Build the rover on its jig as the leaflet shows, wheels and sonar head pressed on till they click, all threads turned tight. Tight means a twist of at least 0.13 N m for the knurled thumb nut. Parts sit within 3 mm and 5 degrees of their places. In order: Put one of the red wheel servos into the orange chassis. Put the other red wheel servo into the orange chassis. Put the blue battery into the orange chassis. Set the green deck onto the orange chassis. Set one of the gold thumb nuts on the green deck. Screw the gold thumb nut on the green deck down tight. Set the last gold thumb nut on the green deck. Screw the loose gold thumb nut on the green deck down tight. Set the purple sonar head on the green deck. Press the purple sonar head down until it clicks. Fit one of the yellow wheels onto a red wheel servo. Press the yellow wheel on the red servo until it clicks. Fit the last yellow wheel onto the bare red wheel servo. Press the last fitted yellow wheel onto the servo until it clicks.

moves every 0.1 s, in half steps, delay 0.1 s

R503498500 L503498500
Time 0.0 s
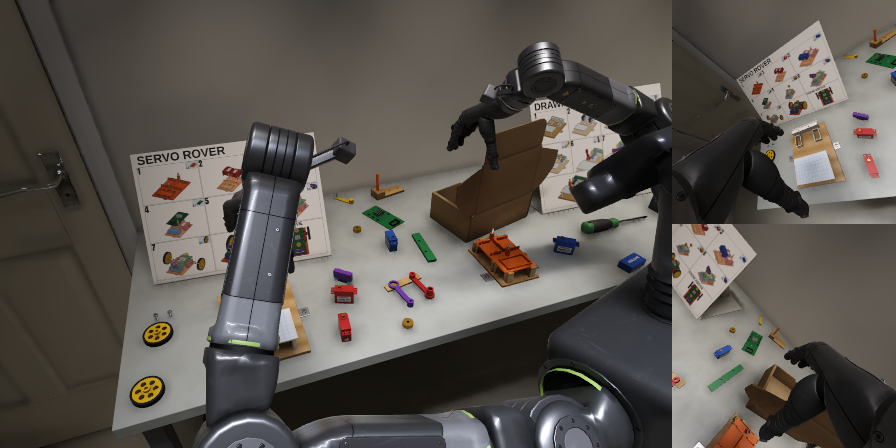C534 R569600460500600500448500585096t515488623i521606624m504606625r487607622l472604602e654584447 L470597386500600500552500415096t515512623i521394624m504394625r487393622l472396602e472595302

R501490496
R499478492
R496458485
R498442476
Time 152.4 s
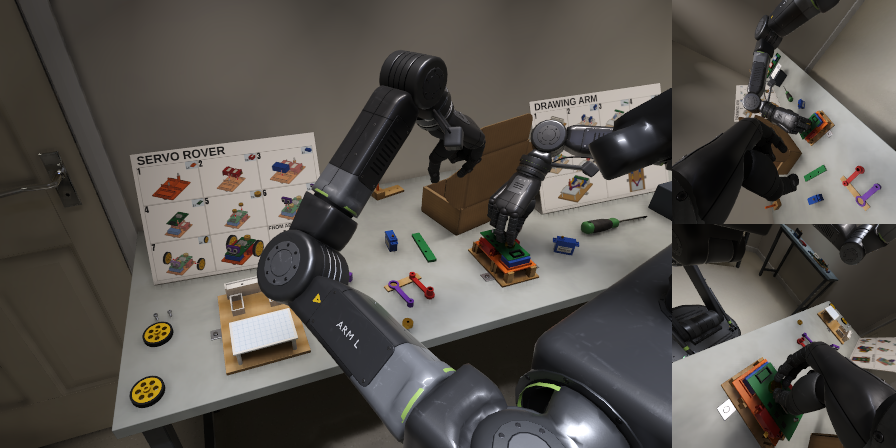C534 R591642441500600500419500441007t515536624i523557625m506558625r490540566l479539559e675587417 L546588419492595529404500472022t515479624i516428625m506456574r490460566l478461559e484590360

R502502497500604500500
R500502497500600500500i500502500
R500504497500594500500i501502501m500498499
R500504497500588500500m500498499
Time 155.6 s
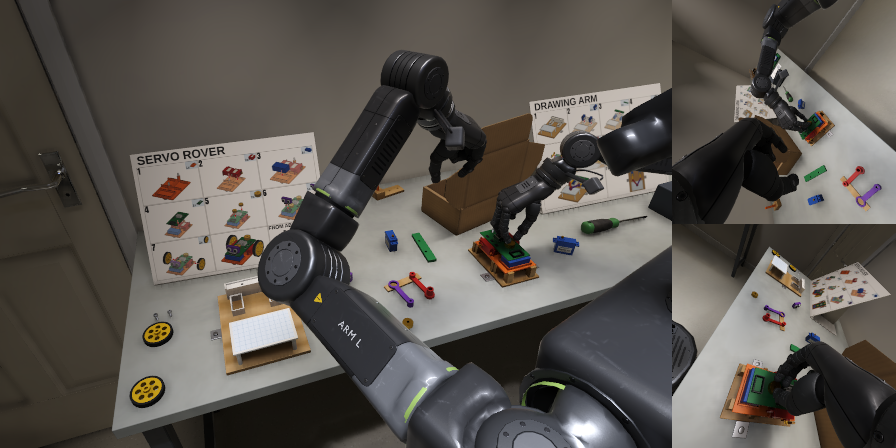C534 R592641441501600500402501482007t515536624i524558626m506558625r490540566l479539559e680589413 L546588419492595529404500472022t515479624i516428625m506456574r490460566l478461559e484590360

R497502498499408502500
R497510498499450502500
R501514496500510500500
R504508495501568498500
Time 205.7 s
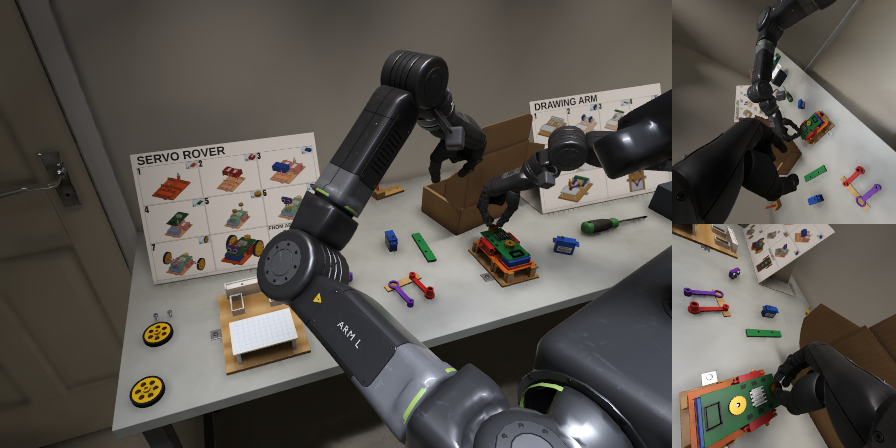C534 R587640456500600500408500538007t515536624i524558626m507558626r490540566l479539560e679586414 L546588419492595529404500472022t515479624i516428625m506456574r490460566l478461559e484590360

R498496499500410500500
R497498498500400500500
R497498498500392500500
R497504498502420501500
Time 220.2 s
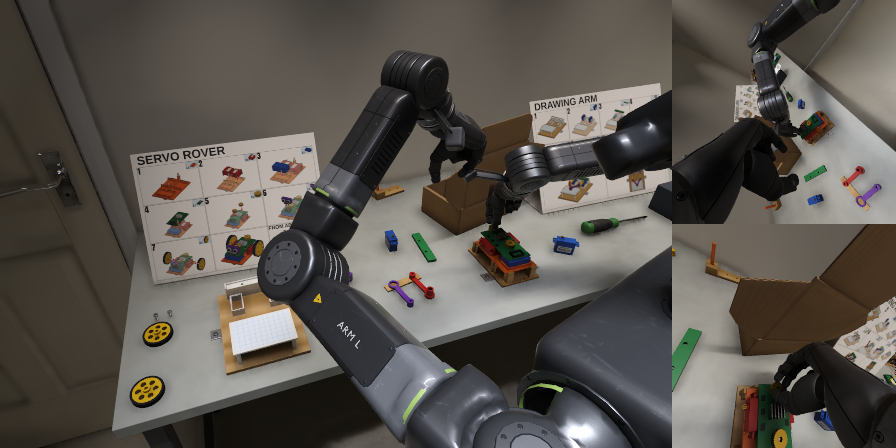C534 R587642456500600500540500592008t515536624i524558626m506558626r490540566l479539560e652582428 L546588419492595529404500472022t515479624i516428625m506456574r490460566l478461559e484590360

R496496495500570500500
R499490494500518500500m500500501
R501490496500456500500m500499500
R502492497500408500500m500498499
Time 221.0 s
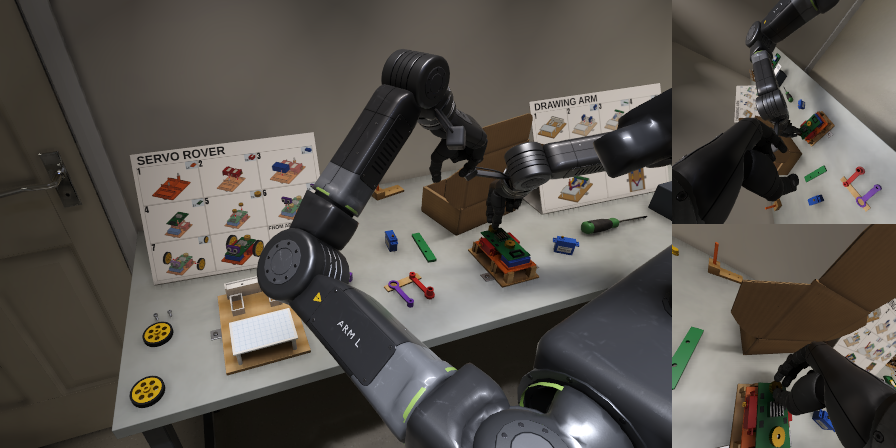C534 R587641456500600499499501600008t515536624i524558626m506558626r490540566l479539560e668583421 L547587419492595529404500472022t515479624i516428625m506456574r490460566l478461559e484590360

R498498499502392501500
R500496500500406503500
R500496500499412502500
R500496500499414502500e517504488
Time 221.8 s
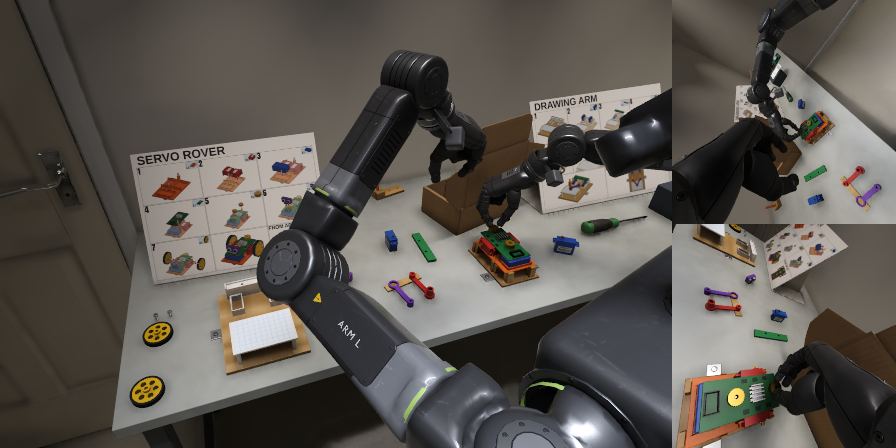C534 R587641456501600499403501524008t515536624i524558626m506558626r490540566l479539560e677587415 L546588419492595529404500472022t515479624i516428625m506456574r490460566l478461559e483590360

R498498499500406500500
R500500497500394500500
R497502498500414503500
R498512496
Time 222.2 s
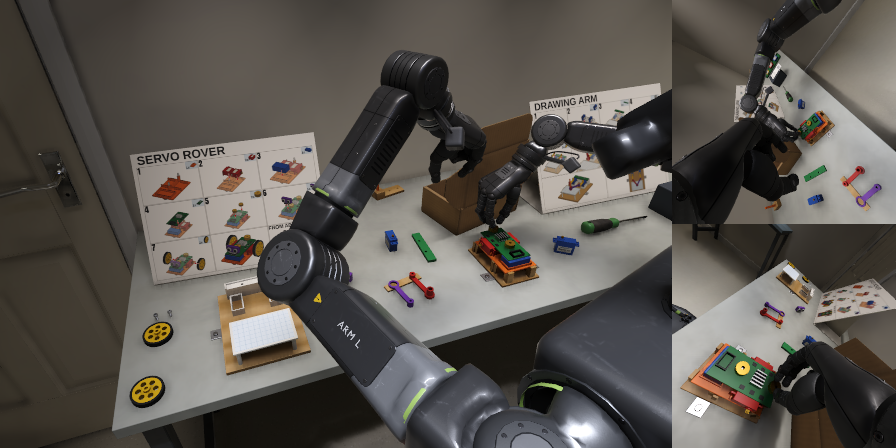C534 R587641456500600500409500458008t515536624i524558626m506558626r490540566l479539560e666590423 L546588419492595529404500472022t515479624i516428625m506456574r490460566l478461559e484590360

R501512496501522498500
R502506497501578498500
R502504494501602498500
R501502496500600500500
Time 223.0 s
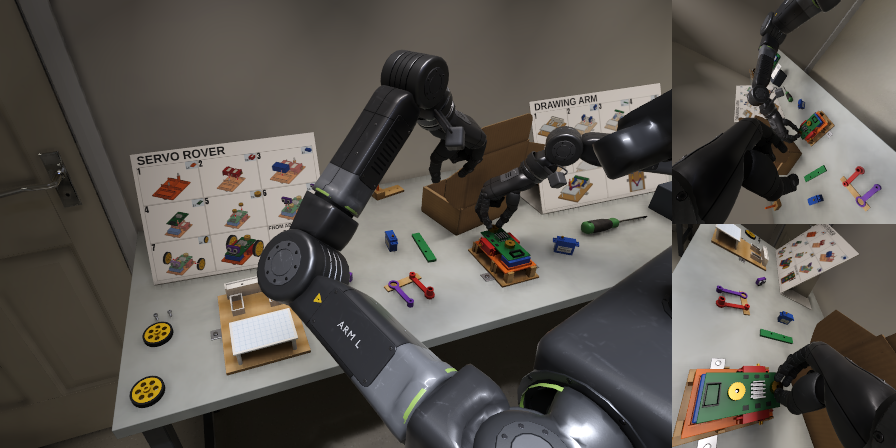C534 R587642456501600500409501542007t513537624i524558625m506559626r490540566l479539560e679590414 L546588419492595529404500472022t515479624i516428625m506456574r490460566l478461559e484590360

R498504493502588501500t504498500
R496502495502590501500
R496502495500598500500
R496502495500610500500e428482549
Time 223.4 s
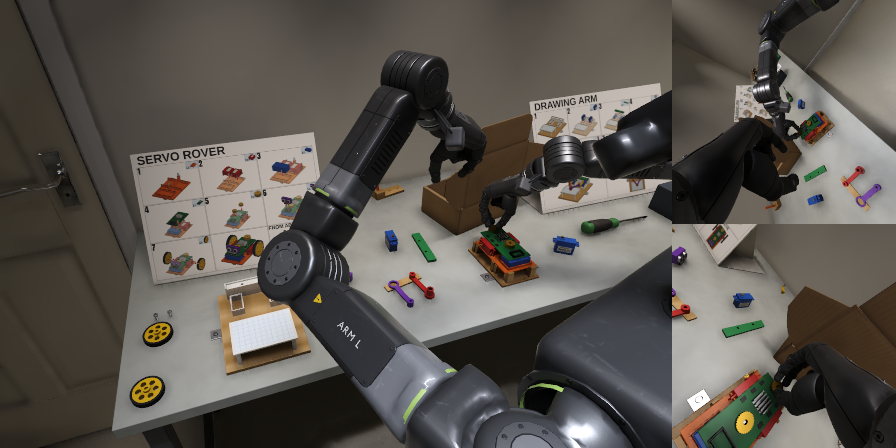C534 R587642456501600500450501587007t514536624i524558625m506558625r490540566l479539560e675588417 L546588419492595529404500472022t515479624i516428625m506456574r490460566l478461559e484590360

R495502494502618501500t503498501m500498499
R494502495502620501500
R494502495503620500500e390492550
R494502495501618498500t504498501e388476538
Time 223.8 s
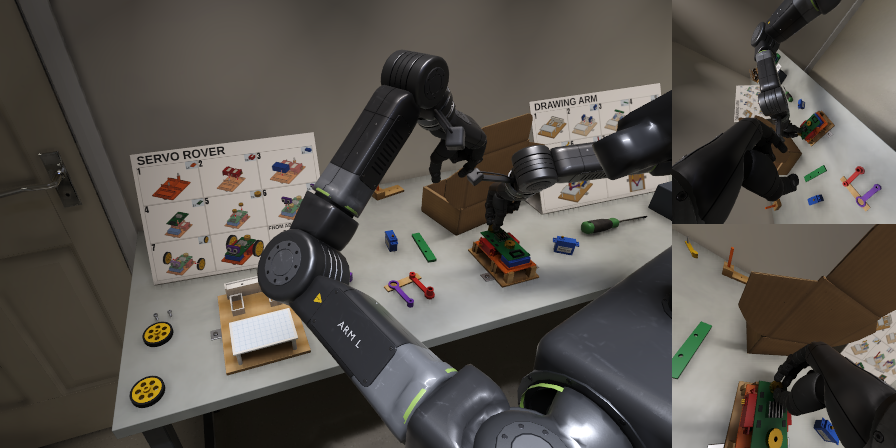C534 R587642456500600499529501596007t514536624i524558625m506558625r490540566l479539560e656585427 L546588419492595529404500472022t515479624i516428625m506456574r490460566l478461559e484590360

R495502496501596498500e412468524
R495500496503552500500m500497499
Rm500496499
R498502496502502501500m500495499
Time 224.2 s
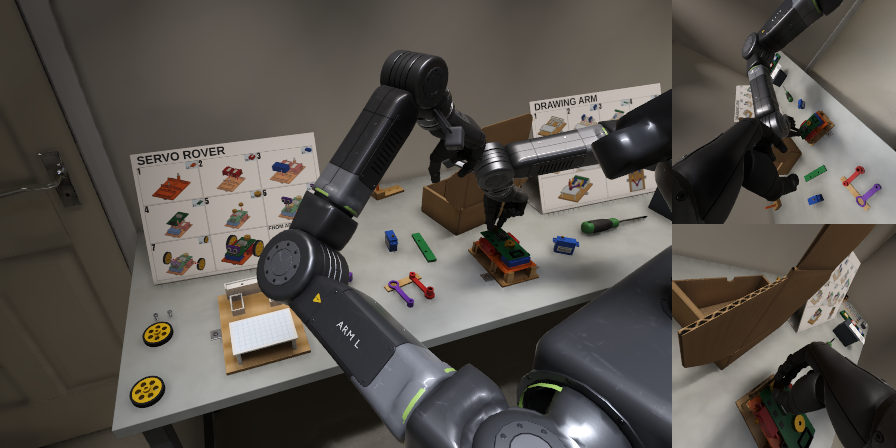C534 R587642456501600500574500568010t517534625i524558625m506560626r490540566l479539560e644581430 L546588419492595529404500472022t515479624i516428625m506456574r490460566l478461559e484590360

Rt500501500
R497500498t499501500m500495498
R497492498m500494498e498492499
R497486498500492500500t498501500e504476495
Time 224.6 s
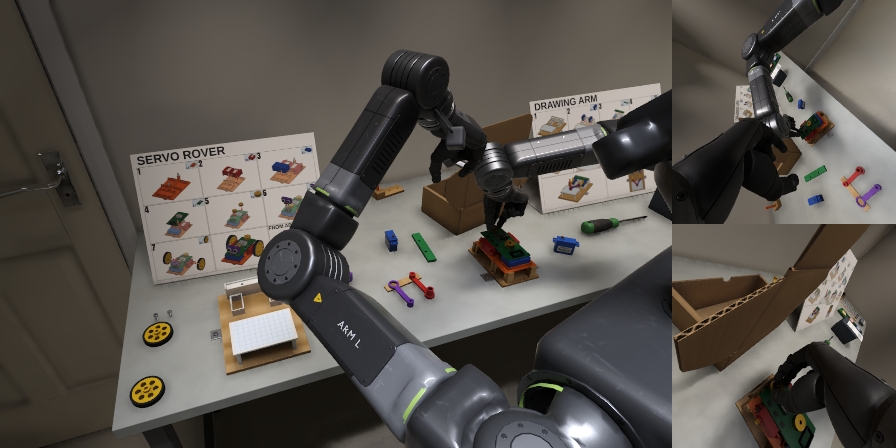C534 R587642456501600500574500567010t517534625i524558625m507560626r490540566l479539560e644580430 L546588419492595529404500472022t515479624i516428625m506456574r490460566l478461559e484590360

R497486498502454501500e532474487
R498490496500412503500t498501499m499495497e572486474
R499494494499386502500e603512467
R501496496500382500500
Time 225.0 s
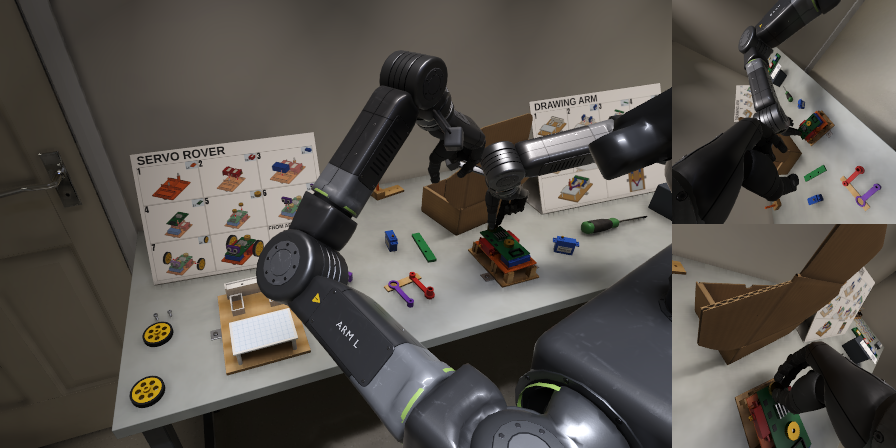C534 R587641456500600500541501591006t515535625i524558625m506555624r490540566l479539560e657578426 L546588419492595529404500472022t515479624i516428625m506456574r490460566l478461559e484590360

R501498498502384501500m500502501
R501496498502386501500m500504502
R501496498502394501500e575524454
R501498498500404500500
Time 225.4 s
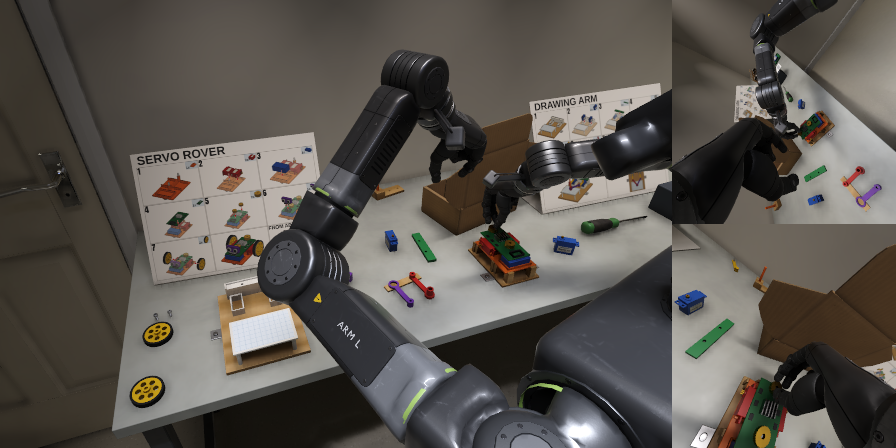C534 R587641456501600500462501592007t515536624i524558625m506556625r490540566l479539560e675584416 L546588419492595529404500472022t515479624i516428625m506456574r490460566l478461559e484590360

R500498500499412502500
R500498500499414502500
R502496501500418503500
R500498500502418501500
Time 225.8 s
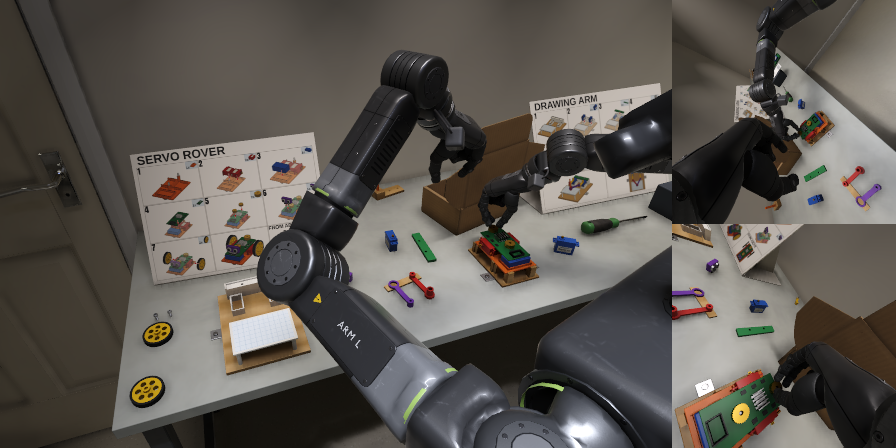C534 R587641456501600500415501553007t515536624i524558625m506557625r490540566l479539560e679586413 L546588419492595529404500472022t515479624i516428625m506456574r490460566l478461559e483590360

R500498500502416501500
R498496499500412500500e467516527
R498496499500402500500
R500498497500390500500
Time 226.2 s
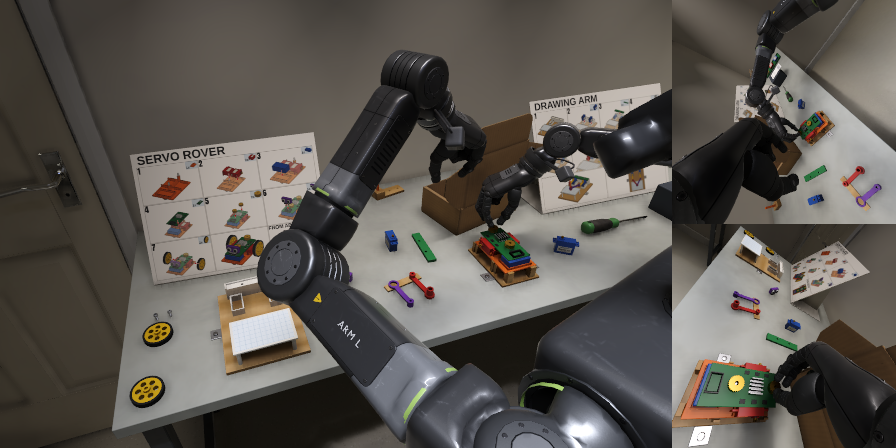C534 R587640456501600500400501497007t515536624i524558625m506557625r490540566l479539560e673589418 L546588419492595529404500472022t515479624i516428625m506456574r490460566l478461559e484590360

R497502498500412503500
R498512496499454502500
R501514496501516498500
R502506497501574498500
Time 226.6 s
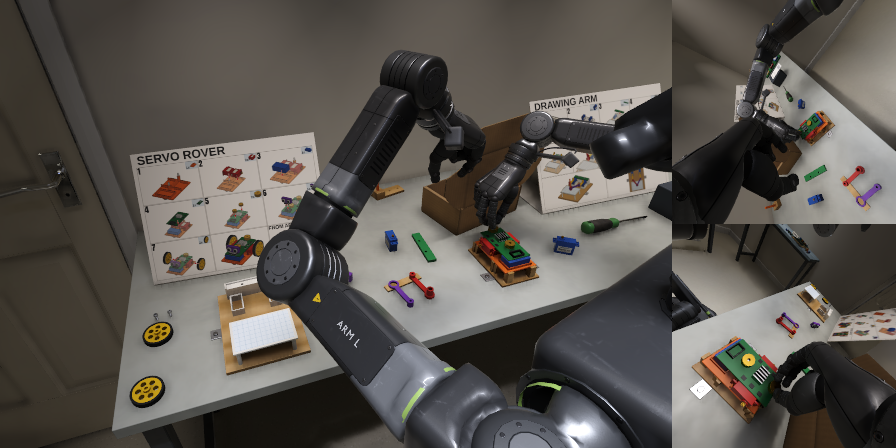C534 R587642456500600499413499450007t515536624i524558625m506557624r490540566l479539560e667590422 L546588419492595529404500472022t515479624i516428625m506456574r490460566l478461559e484590360

R505504496501600498500
R502504497500600500500m500501501
R501506496500594500500
R501506496500588500500m501501501
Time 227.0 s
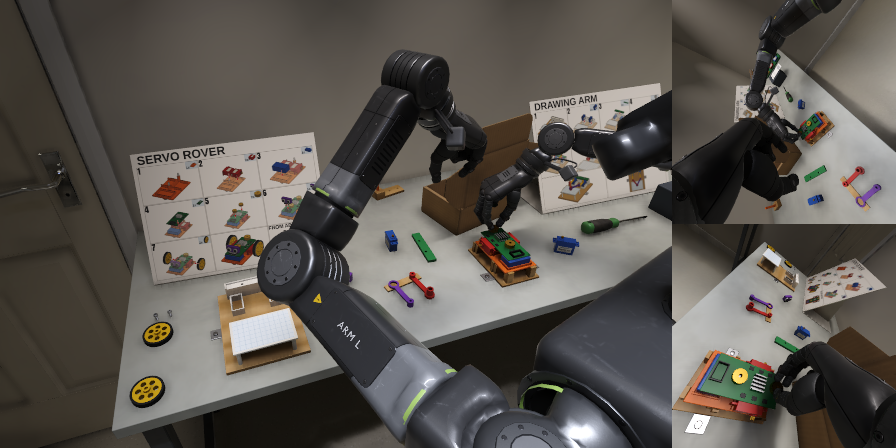C534 R587642456500600500401500512007t515536624i524558625m506558624r490540566l479539560e678590415 L546588419492595529404500472022t515479624i516428625m506456574r490460566l478461559e484590360

R501506496500586500500m501501502
R499506494500586500500
R500506493498588499500m500501502e491486508
R499506494500590500500
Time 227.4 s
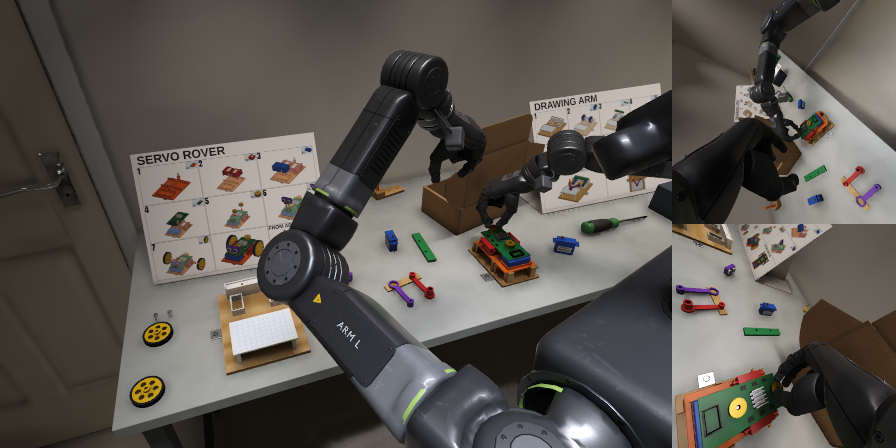C534 R587642456500600500425500566008t515536624i524558625m507558625r490540566l479539560e679589414 L546588419492595529404500472022t515479624i516428625m506456574r490460566l478461559e484590360

R499506494500598500500
R499506494500608500500e432486547
R499506494500618500500
R498506493500620500500e396480554
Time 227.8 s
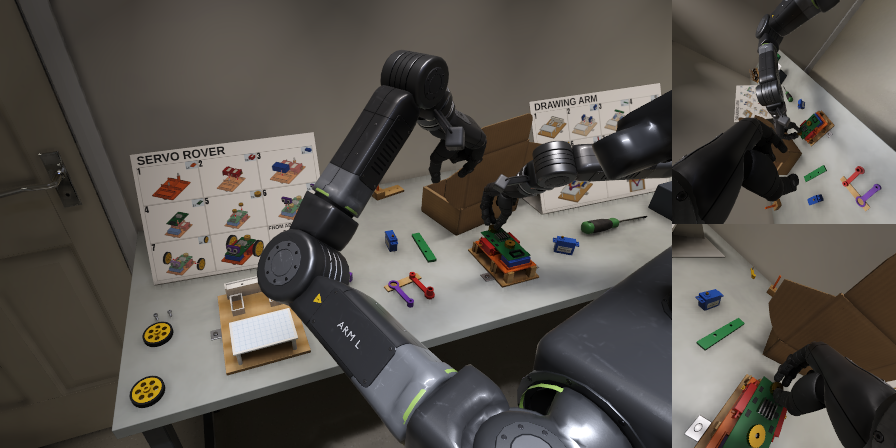C534 R587642456500600500486500599008t515536624i524558625m507558625r490540566l479539560e667586422 L546588419492595529404500472022t515479624i516428625m506456574r490460566l478461559e484590360

R498506493500620500500m499500502
R498506493498620499500e391490541
R498502493498598499500
R496494495500554500500
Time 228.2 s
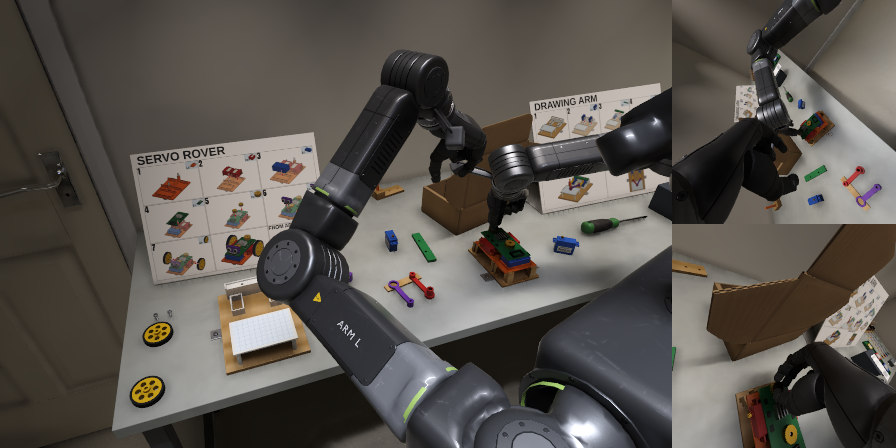C534 R587642456500600500563500578008t515536624i524558625m506559626r490540566l479539560e647583430 L546588419492595529404500472022t515479624i516428625m506456574r490460566l478461559e484590360

R498490496500498500500m500499500e501490498
R501490496502438501500m500498499e548486483
R501492496502398501500e587494471
R502496494499384502500m501500499e606506460
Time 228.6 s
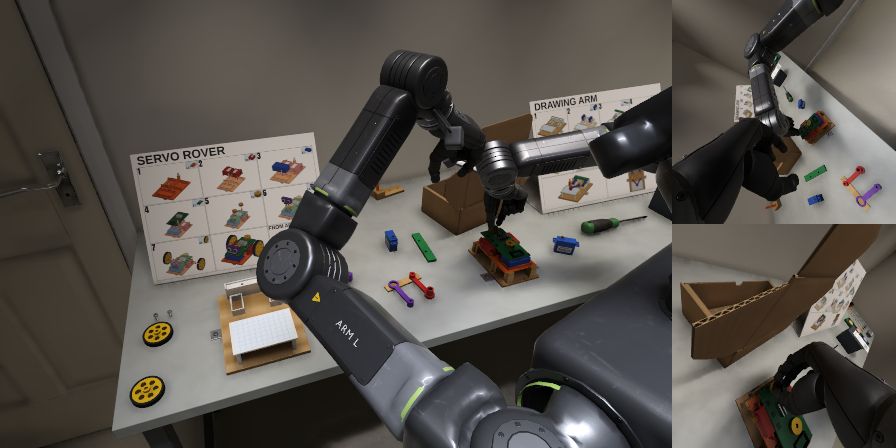C534 R587641456500600500552500585008t515536624i524558625m506558626r490540566l479539560e654582428 L546588419492595529404500472022t515479624i516428625m506456574r490460566l478461559e484590360

R500498497499380502500
R500496500502380501500
R501498498502384501500
R500496497500396503500
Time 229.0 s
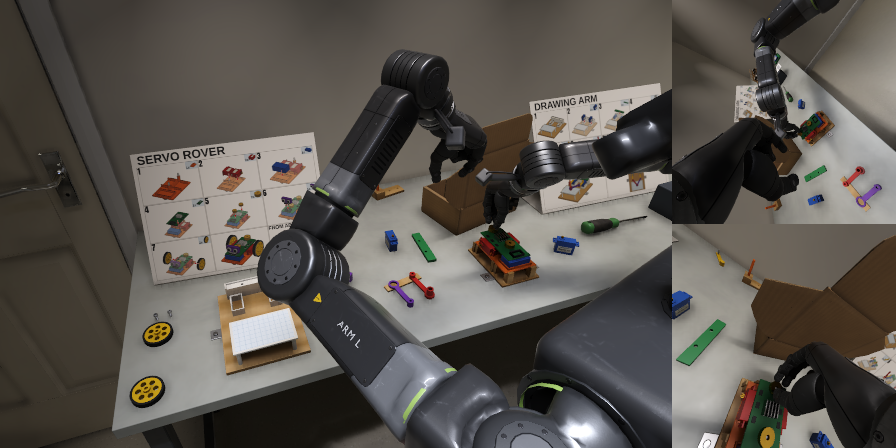C534 R587641456501600499472501596008t515536624i524558625m507558625r490540566l479539560e674586418 L546588419492595529404500472022t515479624i516428625m506456574r490460566l478461559e484590360

R500496497500404503500
R498496499500410503500e524504481
R500496500500412503500
R499494502500416503500
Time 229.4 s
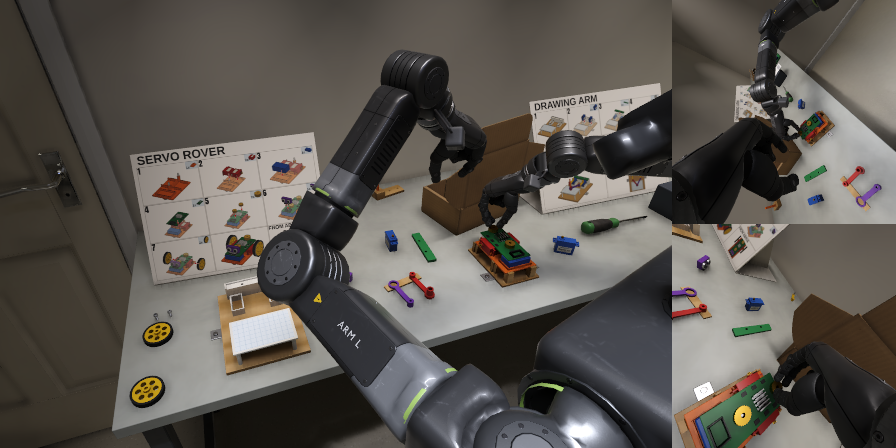C534 R587641456501600499418501557008t515536624i524558625m507558625r490540566l479539560e679588413 L546588419492595529404500472022t515479624i516428625m506456574r490460566l478461559e484590360

R500496500502414501500
R498496499502412501500e473496522
R500498497500406500500
R498496499500394500500
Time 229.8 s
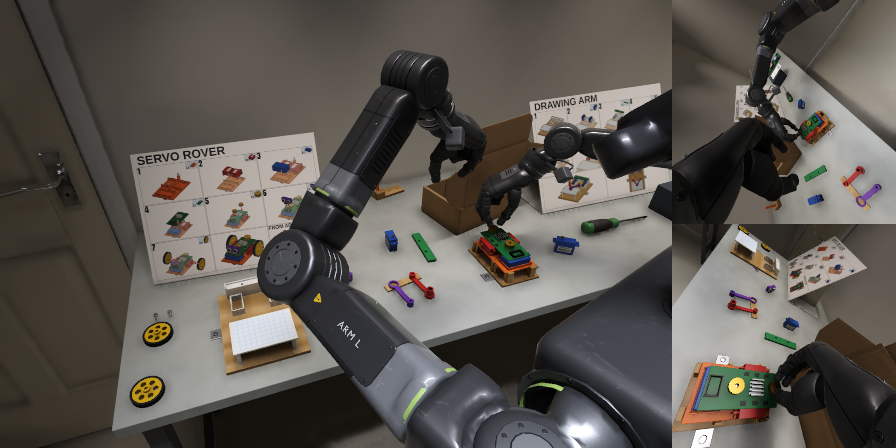C534 R587641456500600500400500501008t515536624i524558625m507558625r490540566l479539560e674587417 L546588419492595529404500472022t515479624i516428625m506456574r490460566l478461559e484590360

R497500498499402502500
R497510498499442502500
R500514497500496500500e496500502
R504510495501556498500e542494474
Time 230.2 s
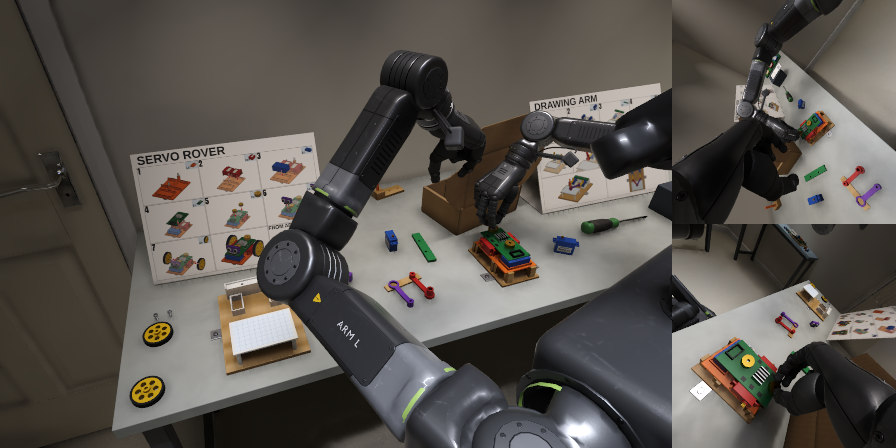C534 R587642456500600499413500451008t515536624i524558625m507558625r490540566l479539560e666589423 L546588419492595529404500472022t515479624i516428625m506456574r490460566l478461559e484590360

R504502495503594500500e564494458
R502502494502600501500
R501502496500590500500t502500501
R500504497500586500500m499497499
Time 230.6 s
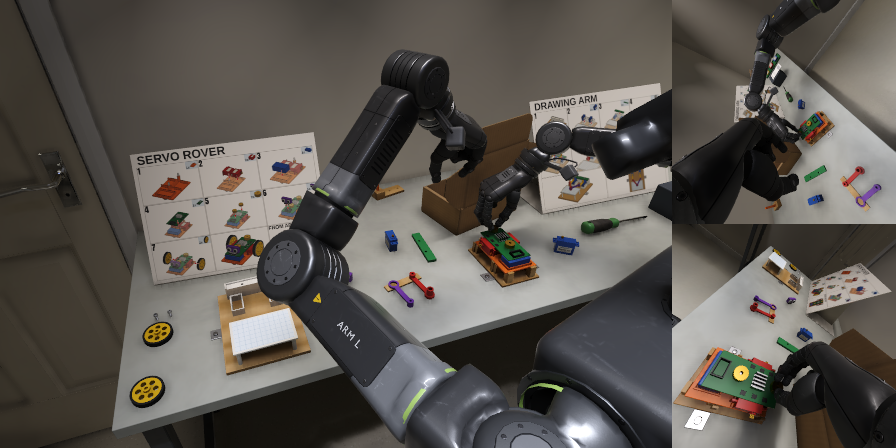C534 R587642456500600500400500506008t514536624i524558625m507560626r490540566l479539560e677588415 L547587419492595529404500472022t515479624i516428625m506456574r490460566l478461559e484590360

R498504496500584500500
R499502494500584500500t502499500
R499504494500584500500m500497499e495492504
R499504494502588501500
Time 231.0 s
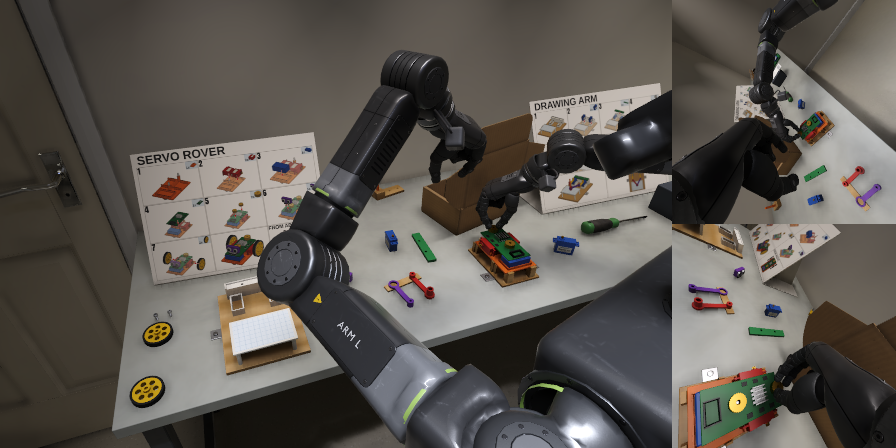C534 R587642456501600499420501560007t514536624i524558625m506559626r490540566l479539560e679587414 L546588419492595529404500472022t515479624i516428625m506456574r490460566l478461559e484590360

R499502494502590501500t503499500
R496502495500600500500
R496502495500610500500m500497498e419476551
R495502494501618498500t502499501m500497498
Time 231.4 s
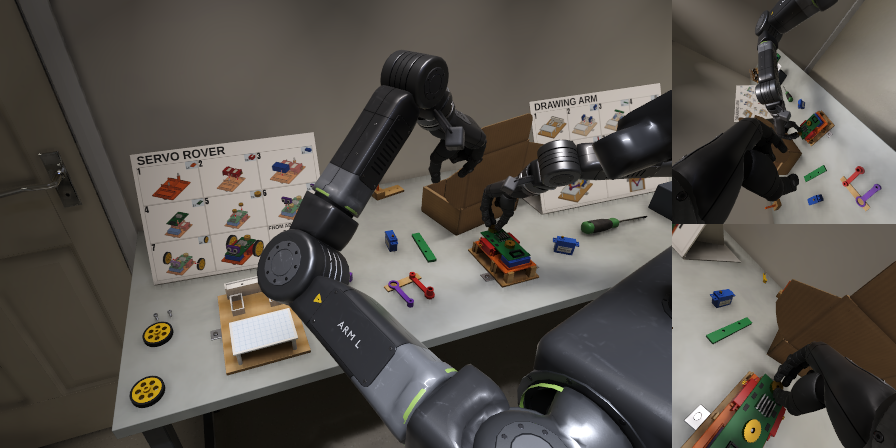C534 R587643456500600499473501596008t515536624i524558625m506559626r490540566l479539560e669584420 L546588419492595529404500472022t515479624i516428625m506456574r490460566l478461559e484590360

R495502496503620500500i500501500
R495502496503622500500e388486546
R495502496501618498500m500496498e393484535
R495502496501584498500
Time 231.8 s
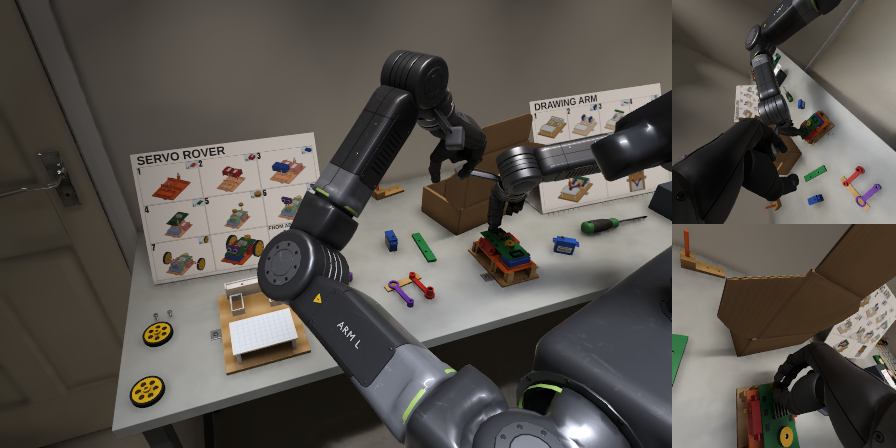C534 R587642456500600500553500585008t514536624i524558625m506559625r490540566l479539560e648580429 L546587419492595529404500472022t515479624i516428625m506456574r490460566l478461559e484590360

hold
R497502498502508501500
Rt503499500m500495498
hold
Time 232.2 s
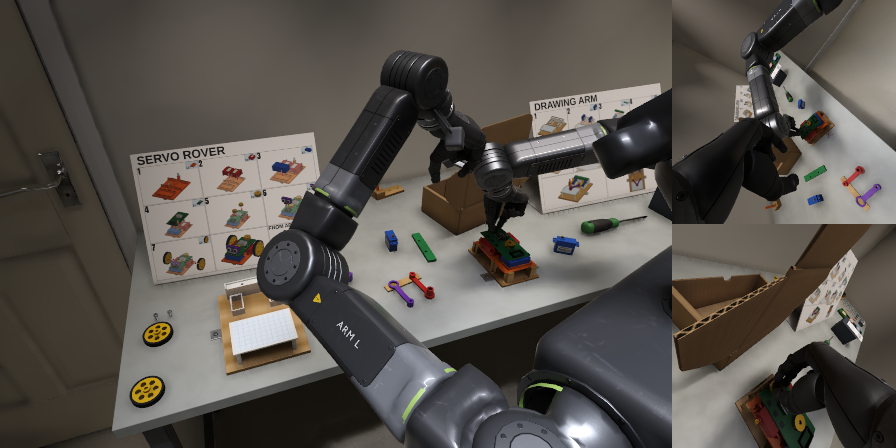C534 R587643456501600500574500568008t515536624i524558625m506559625r490540566l479539560e644580430 L546588419492595529404500472022t515479624i516428625m506456574r490460566l478461559e484590360

Rm500494498
R494498498
R494488498e497482498
R494484498502484501500t503499501i500499501m499494498e508470493
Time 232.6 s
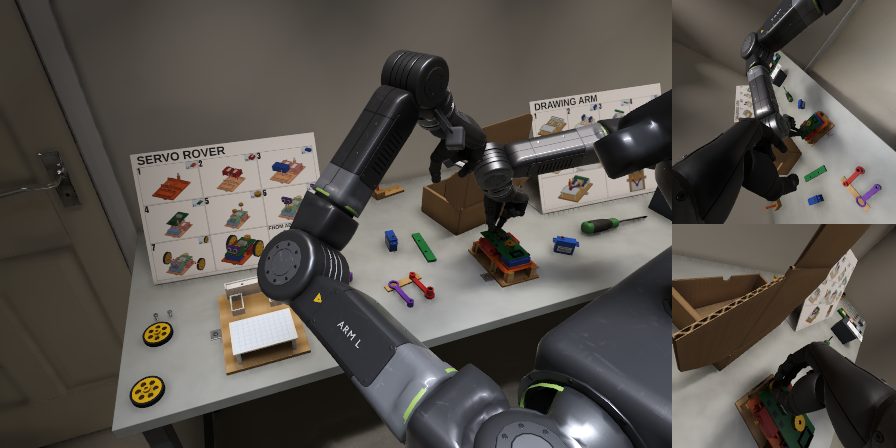C534 R587642456501600499574500568008t516535624i524558625m507558626r490540566l479539560e644579430 L546588419492595529404500472022t515479624i516428625m506456574r490460566l478461559e484590360

R497484498502440501500i500499500e546476482
R498492496500402503500t499500500
R501494496500384503500t498501500
R501498496500382500500m500499499
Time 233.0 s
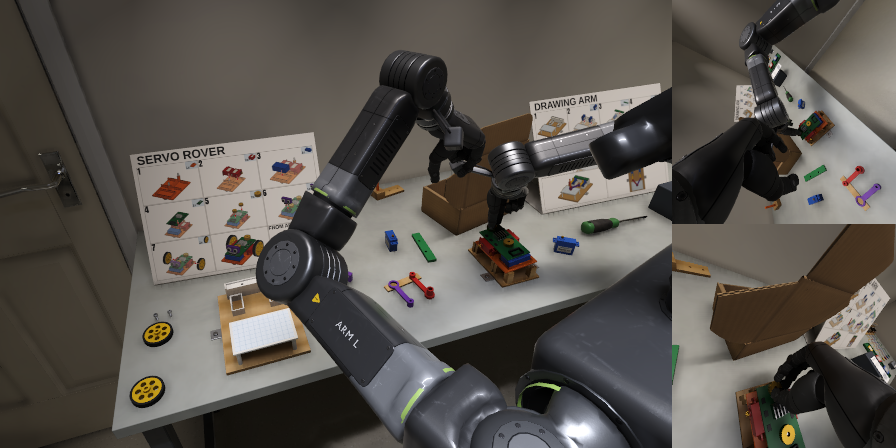C534 R587641456500600499526501597006t517535625i524557625m506554624r490540566l479539560e658578425 L546588419492595529404500472022t515479624i516428625m506456574r490460566l478461559e484590360

R500498497500382500500
R500498497500388500500t499500499m501503501
R501498498502400501500m501504501e570524457
R501498498502408501500m500503501
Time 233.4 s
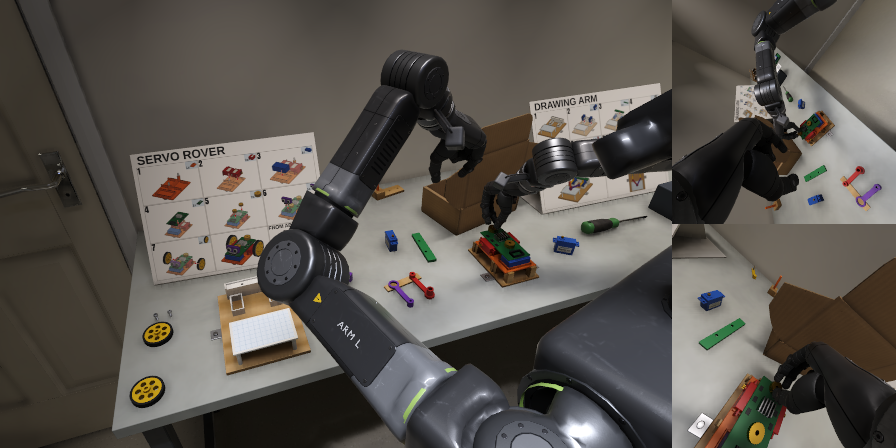C534 R587641456501600500450501587006t515536624i524557625m506556624r490540566l479539560e676584416 L546588419492595529404500472022t515479624i516428625m506456574r490460566l478461559e484590360

R501498498499412502500m500502501
R503500500499414502500
R502498501500418500500
R500496500502418501500
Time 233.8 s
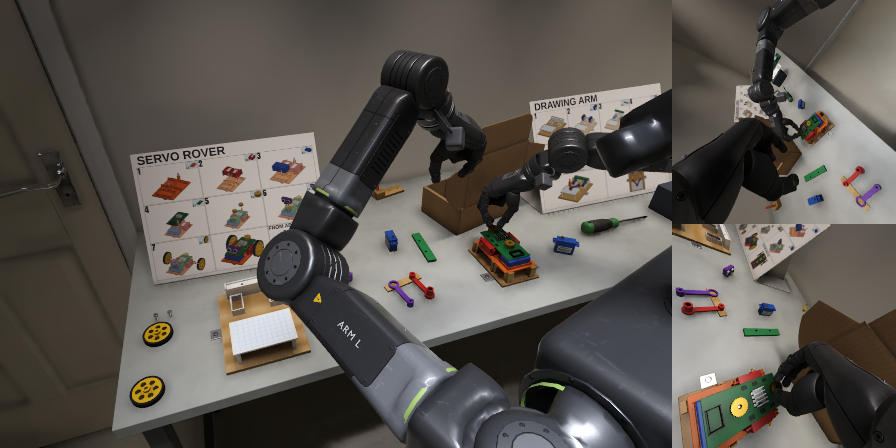C534 R587641456501600500410501543007t515535624i524557625m506558625r490540566l479539560e679586413 L546588419492595529404500472022t515479624i516428625m506456574r490460566l478461559e483590360

R498496499500414500500
R498496499500414500500e467518527
R497496498500404500500
R498500496500392500500
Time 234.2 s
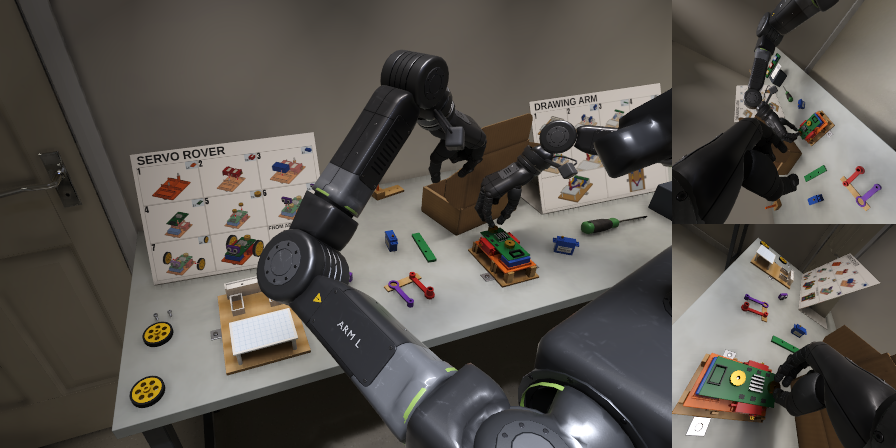C534 R587641456501600500401501483007t515535624i524557625m506558625r490540566l479539560e673589419 L546588419492595529404500472022t515479624i516428625m506456574r490460566l478461559e483590360

R497504498500420503500
R498514496
R502514497501530498500
R502506497501582498500
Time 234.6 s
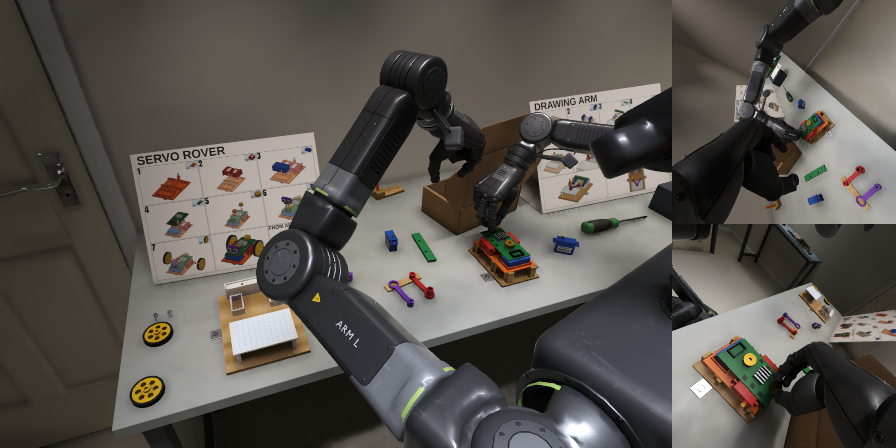C534 R587642456500600500410500457007t515535624i524557625m506557624r490540566l479539560e667590422 L546588419492595529404500472022t515479624i516428625m506456574r490460566l478461559e484590360

R505504496501602498500
R502506497500596500500
R501506498500590500500
R502506497500586500500
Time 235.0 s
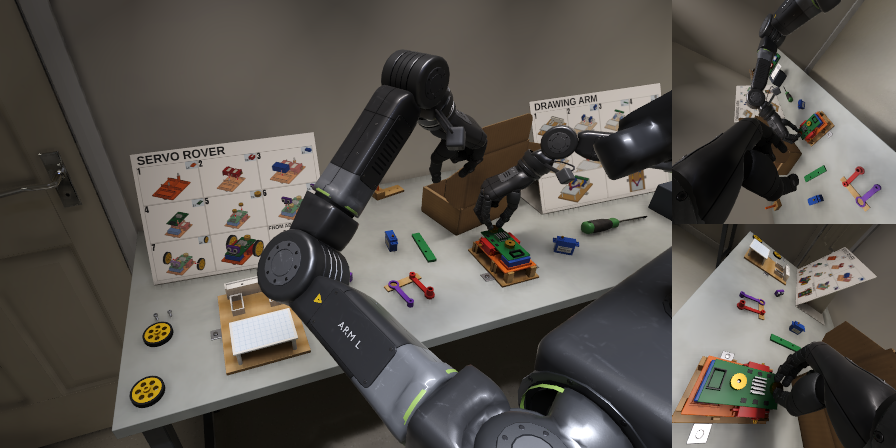C534 R587642456500600500402500521007t515535624i524557625m506558624r490540566l479539560e678590415 L546588419492595529404500472022t515479624i516428625m506456574r490460566l478461559e484590360

R501506496500586500500m500501501e514490488
R502506494498586499500t500505499i499497499m500499500r500500499l500500499
R500506493498588499500t501510497i499495498m500497499r500500497l501500497
R499506494500592500500t501512496i499494498m499495498
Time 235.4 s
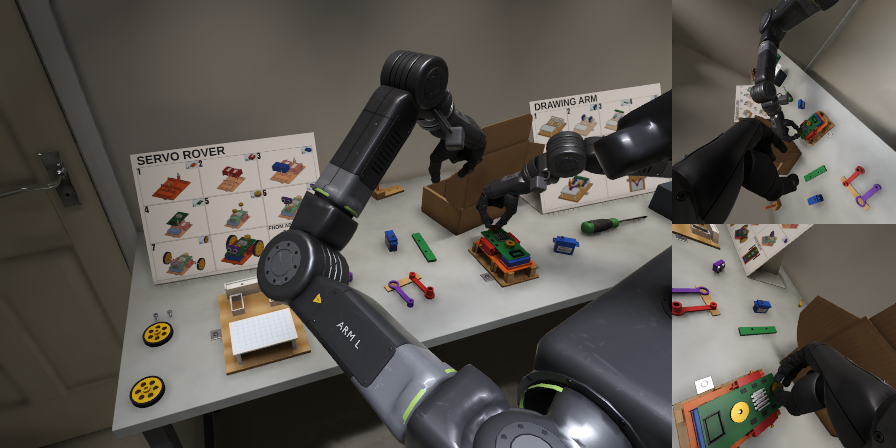C534 R587642456500600500431501572004t515538624i523555624m507559624r490540565l479539559e679588414 L546588419492595529404500472022t515479624i516428625m506456574r490460566l478461559e484590360

R499506494500600500500t501510497r500500497l501501497e457484533
R499504494500610500500i499497499r500500497l501500497
R499504494500616500500t501509497l500500498
R496504495501622498500t501508497m500495499r500500497l500500498e392480556
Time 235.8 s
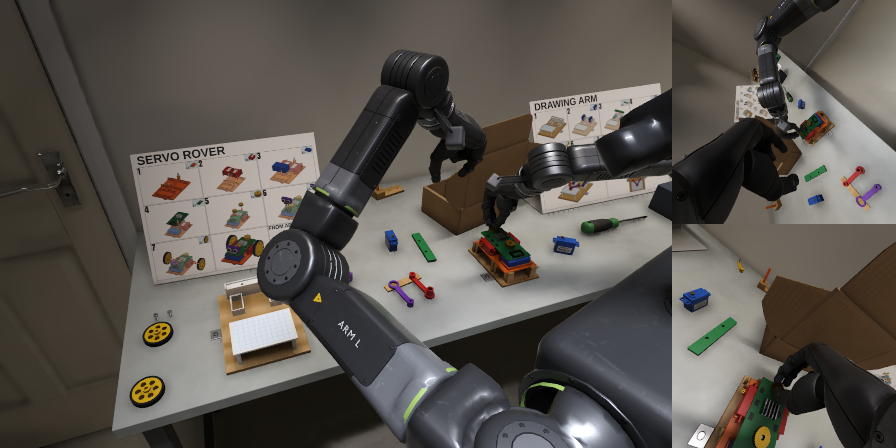C534 R587642456500600500497500600004t515538624i523555625m506559624r490540561l479539555e666585422 L546588419492595529404500472022t515479624i516428625m506456574r490460566l478461559e484590360

R496504495501622498500t501506498i500498499m500496499l500500498
R496504495501620498500r500501497l500501498e390486540
R496498495500594500500t501505498l500501498
R496488495500552500500t501506498r500501498
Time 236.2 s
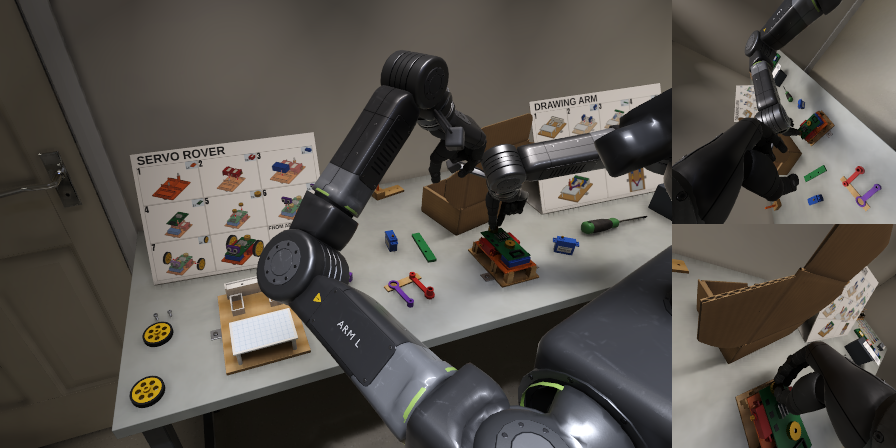C534 R587642456500600500569500573003t514539623i523555624m506558624r490541558l479540552e646582430 L546588419492595529404500472022t515479624i516428625m506456574r490460566l478461559e484590360

R499484494500492500500r500501499l500501499
R502486497502434501500t500494502i500503501m501502502r500499509l500499508e553488483
R502494497502396501500e590498470
R502496497500382500500
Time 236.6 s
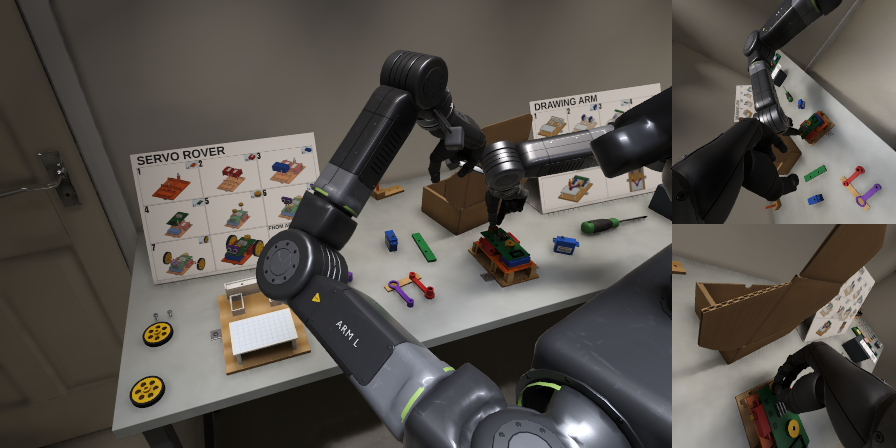C534 R587641456500600500542500591004t515538623i523557625m506557625r490540564l478539558e654581427 L546588419492595529404500472022t515479624i516428625m506456574r490460566l478461559e484590360

R500498497500380500500m500501500e607518451
R498496499502380501500
R500496497500386503500
R502498497500396503500
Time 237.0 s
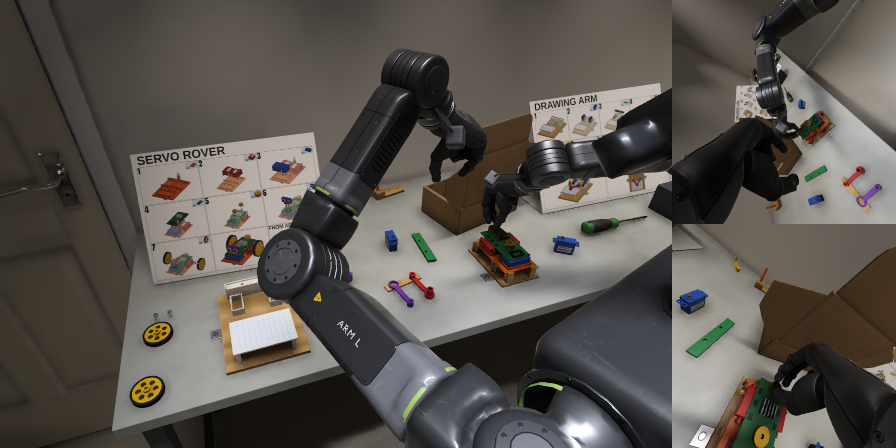C534 R587641455501600499461501592007t515536624i523558625m506558625r490540566l478539560e674585417 L546588419492595529404500472022t515479624i516428625m506456574r490460566l478461559e484590360

R500496500500404503500
R498496499500412503500
R498496499500416503500e506502495
R500496500502418501500
